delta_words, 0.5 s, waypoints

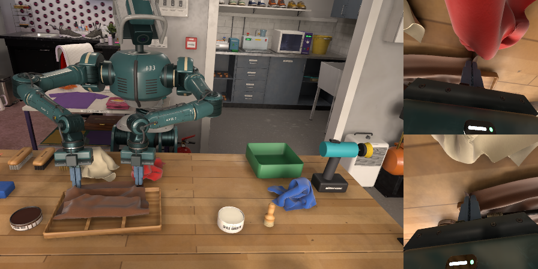R -391 574 774, 5 97 -24, 98 0 20, 2. L -190 575 814, 0 100 -10, 100 0 0, 2. Base. Camera 604, 2 43 90, 100 -6 0

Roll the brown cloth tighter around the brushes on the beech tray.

R right 5 up 24 away 1 tipaway 4 tipleft 2 open 2 L right 6 up 24 near 3 tipaway 1 ccw 4 close 1 B500500500
